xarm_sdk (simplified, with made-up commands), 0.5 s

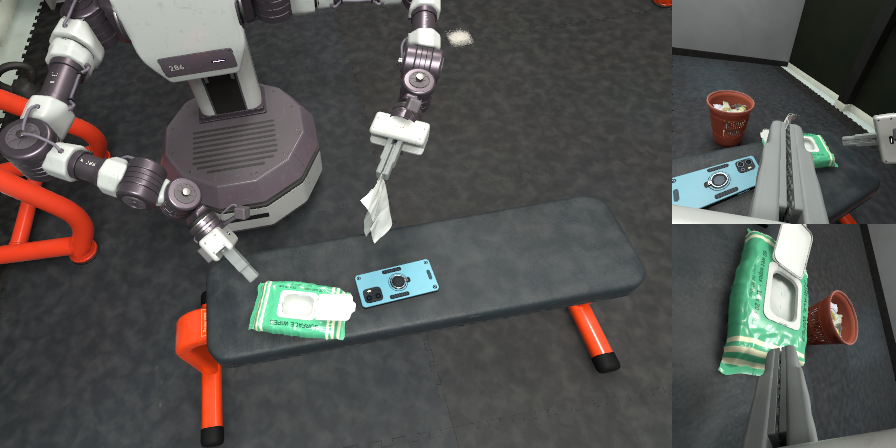R 674 80 466, 64 51 -58, 64 7 77, 0. L 586 359 624, 85 -52 -11, -53 -85 0, 2. Camera 1094 235 1301, -53 3 -85, 16 98 -7
right.set_servo_cartesian([674.4, 79.5, 466.2, 126.9, -16.5, 116.9])
right.set_gripper_position(0)
left.set_servo_cartesian([585.5, 359.2, 624.2, 179.4, -83.9, -31.2])
left.set_gripper_position(12)

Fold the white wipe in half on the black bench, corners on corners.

right.set_servo_cartesian([674.4, 79.6, 466.2, 126.9, -16.4, 116.9])
right.set_gripper_position(3)
left.set_servo_cartesian([583.2, 408.5, 629.7, 180.1, -84.0, -9.8])
left.set_gripper_position(8)
